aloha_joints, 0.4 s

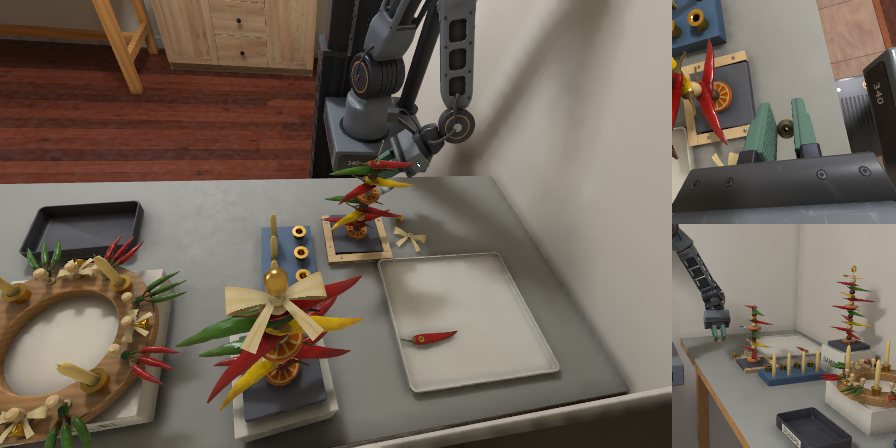R joints -22 9 139 -47 63 -33, 327 -25 909, -2 -71 -71, -100 3 0, 19. Torso joints 440. Base. Camera 854 -263 1392, -59 18 -78, 13 98 13
[-0.379, 0.148, 2.433, -0.814, 1.103, -0.573, 0.20, 0.440, 0.000, 0.000, 0.000]

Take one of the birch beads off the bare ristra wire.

[-0.379, 0.418, 2.412, -0.895, 0.948, -0.333, 0.16, 0.440, 0.000, 0.000, 0.000]
